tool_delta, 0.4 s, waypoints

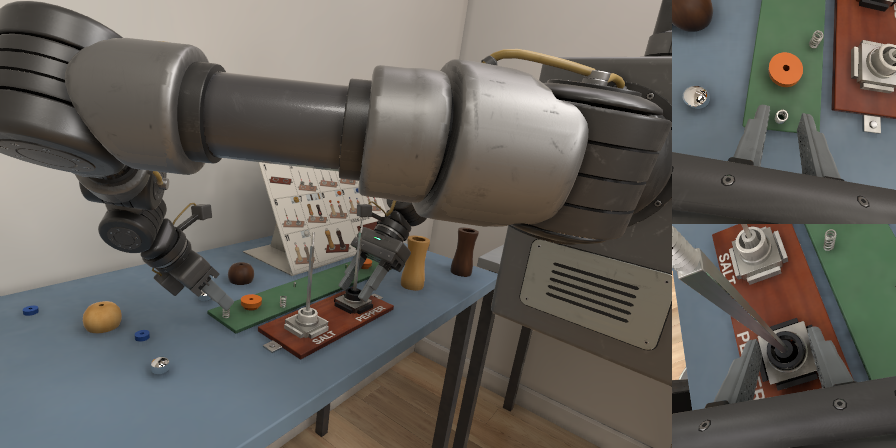R 67 347 742, -48 77 -42, -66 0 75, 46. L -175 342 654, 47 77 44, 69 -1 -73, 29. Camera 392, 2 28 96, 100 -9 0

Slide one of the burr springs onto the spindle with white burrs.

R500500500500500500501 L495499527500500500500
